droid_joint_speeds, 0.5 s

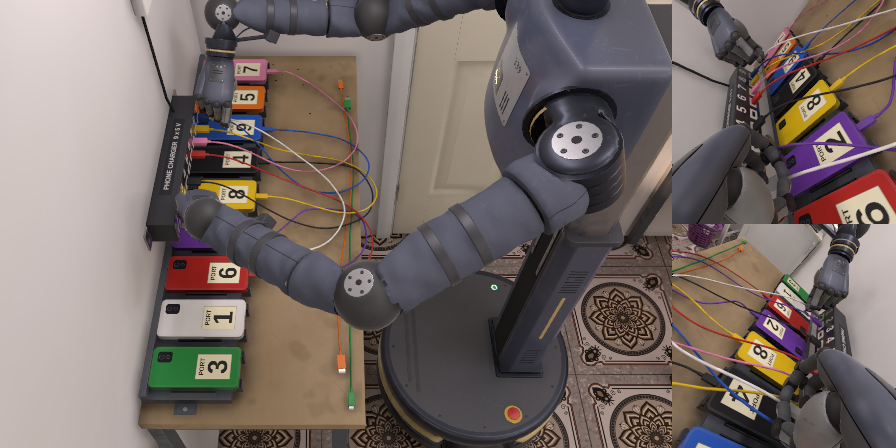R joints 49 21 -25 57 70 -86 -78, 631 -193 127, 8 4 -100, 7 100 4, 0, tips 18 40 107, 20 53 108, 7 45 63, -10 43 55, -22 42 50. L joints 68 28 -84 66 99 -42 -63, 651 81 111, 27 -1 -96, -13 99 -5, 0, tips 18 -41 107, 20 -53 108, 6 -46 62, -10 -44 55, -22 -42 50. Torso joints 821. Base. Camera 392 792 1144, 0 -58 -82, -100 -1 0

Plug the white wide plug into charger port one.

[0.01, -0.01, 0.00, -0.03, 0.00, 0.00, -0.01, 1.00, 0.000, 0.000, 0.000, 0.000, 0.000, 0.000, 0.000, 0.000, 0.000, 0.000, 0.000, 0.000, 0.000, 0.000, 0.000, -0.01, -0.06, 0.04, -0.12, 0.04, -0.04, -0.10, 1.00, 0.001, -0.007, -0.005, 0.002, 0.006, -0.005, 0.000, 0.000, 0.000, 0.000, 0.000, 0.000, 0.000, 0.000, 0.000, 0.000, 0.000, 0.000, 0.000]
